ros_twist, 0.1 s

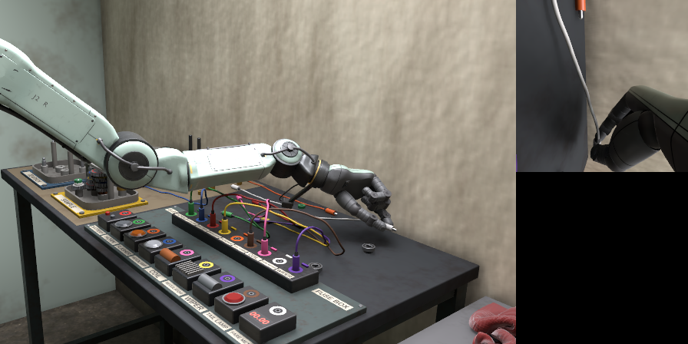R 592 -668 50, -31 -78 -54, 90 -42 9, 0, tips 18 42 149, 22 69 150, 8 53 80, -13 50 71. Base. Camera -566 -829 476, 89 36 -27, 38 -93 2

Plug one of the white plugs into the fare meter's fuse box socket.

twist: {linear: {x: 0.001, y: -0.054, z: 0.118}, angular: {x: 0.50, y: -0.24, z: 0.00}}
gripper: {position: 0.000}
thumb: {thumb_x: 0.000, thumb_y: 0.014, thumb_z: -0.004}
index: {index_x: 0.002, index_y: -0.010, index_z: -0.002}
middle: {middle_x: 0.000, middle_y: 0.000, middle_z: 0.000}
ring: {ring_x: 0.000, ring_y: 0.000, ring_z: 0.000}
cmd_vel: {linear: {x: 0.000, y: 0.000}, angular: {z: 0.00}}
